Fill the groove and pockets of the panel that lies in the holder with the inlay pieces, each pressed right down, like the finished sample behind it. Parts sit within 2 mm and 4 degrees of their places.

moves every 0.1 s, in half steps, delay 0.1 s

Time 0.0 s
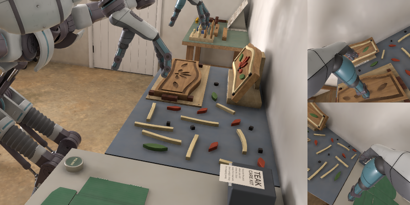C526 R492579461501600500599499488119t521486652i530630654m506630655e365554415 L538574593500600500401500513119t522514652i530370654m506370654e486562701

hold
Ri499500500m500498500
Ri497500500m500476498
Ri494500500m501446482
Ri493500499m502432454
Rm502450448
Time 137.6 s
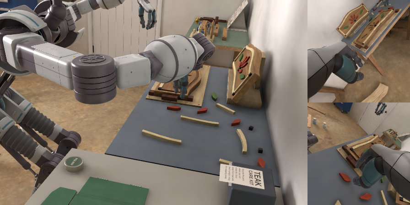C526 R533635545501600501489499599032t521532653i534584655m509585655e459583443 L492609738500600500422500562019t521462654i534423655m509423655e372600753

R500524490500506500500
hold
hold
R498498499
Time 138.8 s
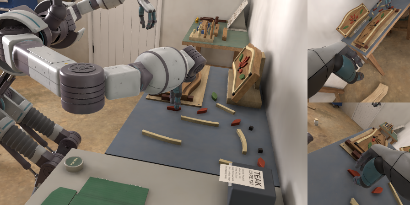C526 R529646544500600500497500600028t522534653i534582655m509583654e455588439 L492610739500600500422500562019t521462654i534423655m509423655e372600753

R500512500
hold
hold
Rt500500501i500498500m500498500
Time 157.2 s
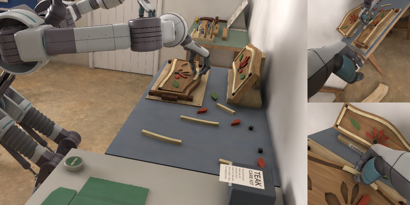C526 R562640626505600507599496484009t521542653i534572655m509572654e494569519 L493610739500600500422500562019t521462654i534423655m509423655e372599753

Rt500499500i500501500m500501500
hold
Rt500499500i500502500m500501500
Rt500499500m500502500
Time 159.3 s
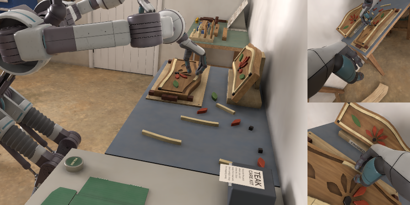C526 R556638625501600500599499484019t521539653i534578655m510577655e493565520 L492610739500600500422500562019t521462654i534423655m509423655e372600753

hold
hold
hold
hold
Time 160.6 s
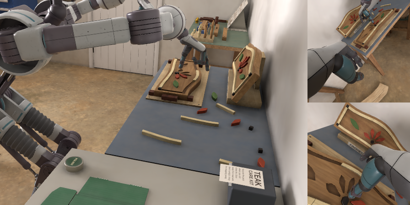C526 R556634625501600500599499484082t522489652i525629653m508554598e493562520 L492609739500600500422500562019t521462654i534423655m509423655e372600753

hold
hold
R504500485500504500500t500508501i500497501
R508500468503508500500t500511502i500493502
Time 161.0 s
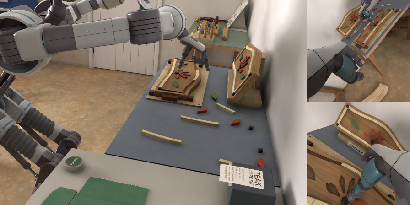C526 R556634625501600500599499484085t521486652i522629653m508554593e493562520 L492610739500600500422500562019t521462654i534423655m509423655e372600753

R514500439503512500500t500513501i500490502
R520500413504518498500t500511500i500489501e491500438
R527500395506526499500t500510500i500490500e487496430
R527500388506530499500t500510500i500490500e484498428
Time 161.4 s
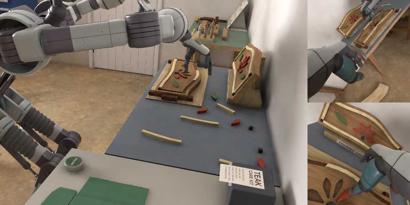C526 R560634610502600503596499473064t522502653i522617655m508554593e492563511 L492610739500600500422500562019t521462654i534423655m509423655e372600753

R527498385507534498500t500511500i500490500e483500429
R526502387507536498500t500511500i500490500e482506431
R526500387505538497500t500510500i500490500e481504438
R526502387505538497500t500510500i500490500e482506444
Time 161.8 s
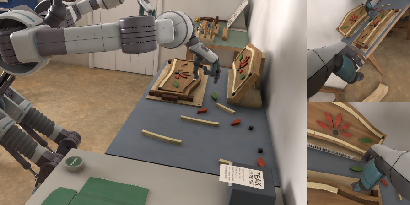C526 R566634585505600508586500449045t522514653i522604655m508554593e488563495 L492609739500600500422500562019t521462654i534423655m509423655e372600753

R526500387505540497500t500509500i500490500e480506445
R526500387507542495500t500509500i500489500e481506451
R526500387505542494500t500509500i501489500e481510454
R527500388505542494500t500509500i501489500e483506460
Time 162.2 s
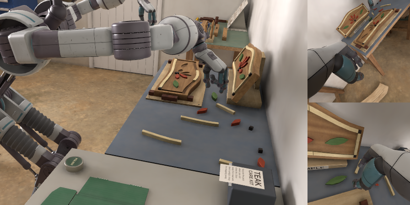C526 R572634560511599511566501425028t522525653i522592655m508554593e484565482 L493609739500600500422500562019t521462654i534423655m509423655e372600753

R527502388504544493500t500509500e482508462
R526502387504544493500t500503500i500494500e484508466
R526500389504542493500t500504500e486510470
R525500388501542493500t500502499i500495499m500500499e486510473
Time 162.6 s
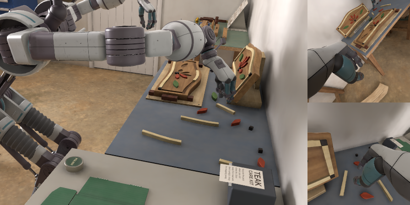C526 R579634536520598510539502408015t522533654i523582655m508554593e480567473 L493609739500600500422500562019t521462654i534423655m509423655e372600753

R523502390501540493500t500501500i500499500m501500500e491510480
R526502389501540493500t500501500e490508481
R528500391499538492500i500501500e491508482 Le498502499
R526500389499536492500e493510486
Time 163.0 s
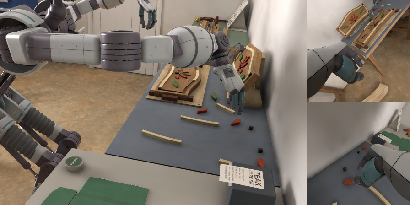C526 R585634511527596505509502400012t522535653i523581655m509554593e477569467 L493609739500600500422500562019t521462654i534423655m509423655e372600752

R526504389498534493500m499500500e495516488
R529500392499530492500e495508491
R524516401498526493500
R521518414498522493500
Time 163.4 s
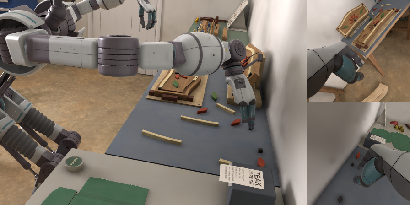C526 R591635487532595498485502401012t522535653i523580655m508554593e476572465 L493609739500600500422500562019t521462654i534423655m509423655e372600752

R512530445497514497500
R506528477498506499500
R503516497
R500506500
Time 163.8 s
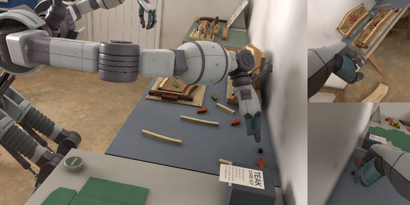C526 R593640476534594494477502403012t522535653i523580655m508554593e476576464 L493610738500600500422500562019t521462654i534423655m509423655e372600752

hold
hold
hold
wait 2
R500500503
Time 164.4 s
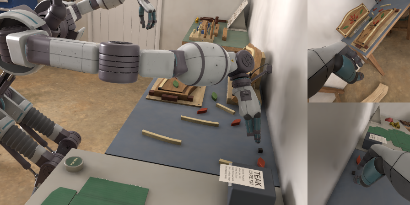C526 R593640476534594494477502403012t522535653i523580655m508554593e476576464 L493610739500600500422500562019t521462654i534423655m509423655e372600753

hold
hold
hold
R511512480
R521524465500498500500t500502500i500499500e505510504
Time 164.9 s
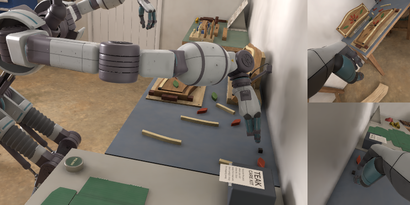C526 R593640477534594494477502403012t522535653i523580655m508554593e476576465 L493610739500600500422500562019t521462654i534423655m509423655e372600753

R518536471t500503499i500498499m500500499e505514504
R510536488t500505499i500496499m500500496e503518503
R503530497t500501500i499500500m501500500e502514501
R500522500t500503500i500498500m500500499
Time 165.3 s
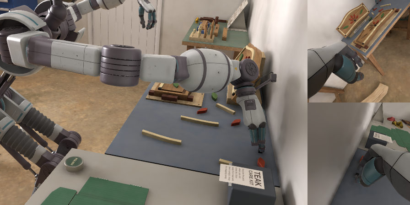C526 R597647471534594494478502403008t522538653i523578654m508554592e477580465 L493609738500600500422500562019t521462654i534423655m509423655e372600753

R499512502i500498500m500500497
Rt500499500i500501500m500500501
R500502500i500502501
Rt499500501i500501501
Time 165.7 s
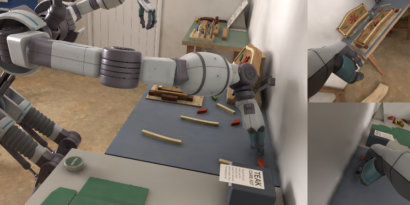C526 R597650471534594494478502403005t522540653i524576654m509554589e477581465 L492609739500600500422500562019t521462654i534423655m509423655e372600753

Rt499503500i500497500
Ri500495500
Rt499506500i500495500
Ri501496500
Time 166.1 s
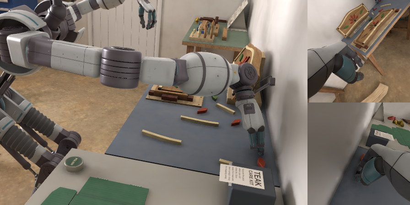C526 R597650471534594494478502403004t522541653i524576655m509554592e477581466 L492610739500600500422500562019t521462654i534423655m509423655e372600753

Ri501495500
Rt500503499i501497499
Rt500504498i500495498m500500496
hold
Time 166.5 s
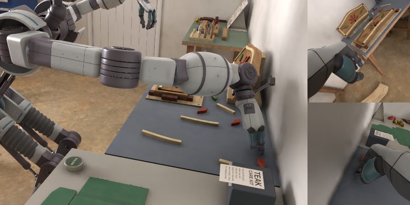C526 R597650471534594494478502403001t522542654i524573656m509554593e477581465 L492609739500600500422500562019t521462654i534423655m509423655e372600753

Rt500508498i501493499
R501500498i501494499m500500496
hold
Rt501506499m500500496
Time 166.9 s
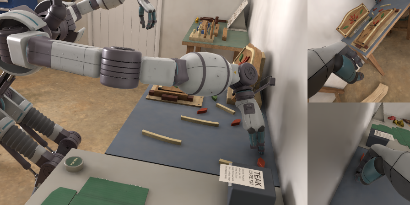C526 R597650471534594494478502403000t521543653i524572655m509554588e477581466 L492610739500600500422500562019t521462654i534423655m509423655e372600753

Ri501495499
Rm500500499
R500500500
R500496500
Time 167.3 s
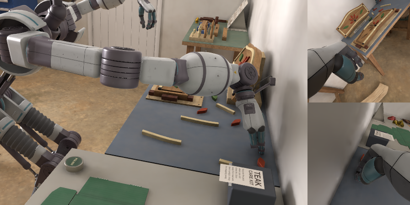C526 R597650471534594494478502403000t521543654i524572656m509554584e477581466 L492609739500600500422500562019t521462654i534423655m509423655e372600752

R500488500
R500476500
R497464503500498500500
R491442514500494500500
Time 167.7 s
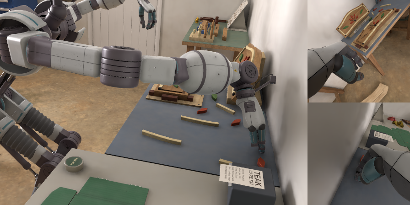C526 R597647471534594494478502403000t522543654i524573656m509554584e477580465 L493610739500600500422500562019t521462654i534423655m509423655e372600753

R480428530500486500500e481454479
R460444561500474500500e470456465
R445472589500464500500e463470457
R439494600500458500500e465482458
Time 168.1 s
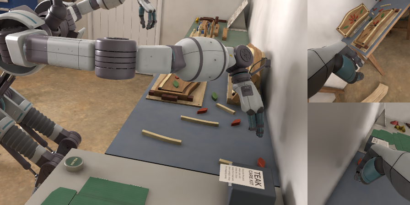C526 R592634479535594497489502401000t522543654i524573656m509554585e473572460 L493610739500600500422500562019t521462654i534423655m509423655e372600753

R437502601502454501500
R436502603500450503500
R438502604500446503500i500493498e470494467 Le500502500
R438502604502444501500t501507498e473490470
